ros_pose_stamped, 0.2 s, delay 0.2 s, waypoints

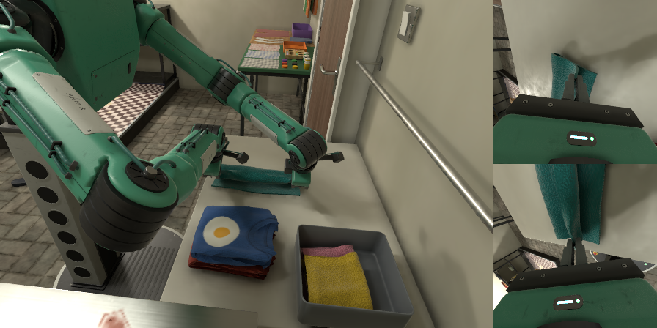R 400 15 43, -1 54 -84, 0 -84 -54, 4. L 648 1 44, 0 55 -84, 1 -84 -55, 4. Base. Camera 561 -734 571, -8 83 -55, 99 11 3
right_pose: {position: {x: 0.3996, y: 0.0147, z: 0.0435}, orientation: {x: -0.959, y: -0.002, z: 0.005, w: 0.282}}
right_gripper: {position: 0.0044}
left_pose: {position: {x: 0.6481, y: 0.0007, z: 0.0444}, orientation: {x: -0.959, y: -0.005, z: -0.001, w: 0.285}}
left_gripper: {position: 0.0043}
base: {forward: 0.0000, left: 0.0000, turn_left: 0.000}

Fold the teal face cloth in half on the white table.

right_pose: {position: {x: 0.4000, y: 0.0115, z: 0.0310}, orientation: {x: -0.961, y: -0.002, z: 0.004, w: 0.277}}
right_gripper: {position: 0.0000}
left_pose: {position: {x: 0.6477, y: -0.0018, z: 0.0325}, orientation: {x: -0.960, y: -0.004, z: 0.000, w: 0.278}}
left_gripper: {position: 0.0000}
base: {forward: 0.0003, left: 0.0000, turn_left: 0.000}
